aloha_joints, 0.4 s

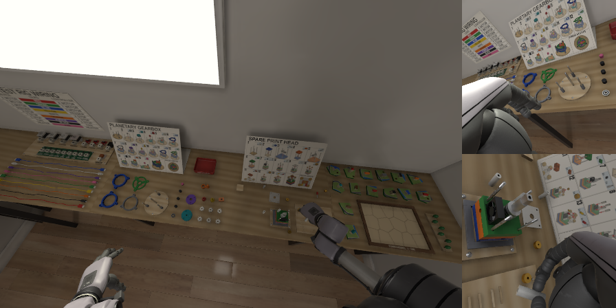R joints -45 28 106 -7 -37 20, 192 -455 89, -16 -32 -94, 98 3 -18, 0, tips 16 35 108, 21 54 110, 5 44 63, -12 42 56, -28 40 51. L joints -19 19 133 11 -76 14, 369 319 271, 0 0 -100, -100 0 0, 96, tips 15 12 123, 26 -105 124, 5 -106 125, -16 -106 122, -40 -102 103. Torso joints 762. Base. Head -28 58. Camera 221 -32 961, 47 -25 -85, -47 -88 0
[-0.332, 0.337, 2.328, 0.191, -1.328, 0.236, 1.00, 0.015, 0.012, 0.123, 0.026, -0.105, 0.124, 0.005, -0.106, 0.125, -0.016, -0.106, 0.122, -0.040, -0.102, 0.103, -0.784, 0.494, 1.850, -0.119, -0.647, 0.344, 0.00, 0.016, 0.035, 0.108, 0.021, 0.054, 0.110, 0.005, 0.044, 0.063, -0.012, 0.042, 0.056, -0.028, 0.040, 0.051, 0.762, 0.000, 0.000, 0.000, -0.488, 1.013]

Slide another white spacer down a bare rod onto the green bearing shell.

[-0.332, 0.336, 2.328, 0.191, -1.328, 0.235, 1.00, 0.015, 0.012, 0.123, 0.026, -0.105, 0.124, 0.005, -0.106, 0.125, -0.016, -0.106, 0.122, -0.040, -0.102, 0.103, -0.723, 0.139, 1.763, -1.137, -0.766, 0.639, 0.00, 0.017, 0.039, 0.107, 0.022, 0.050, 0.107, 0.005, 0.045, 0.063, -0.012, 0.042, 0.056, -0.028, 0.040, 0.051, 0.762, 0.000, 0.000, 0.000, -0.487, 1.013]
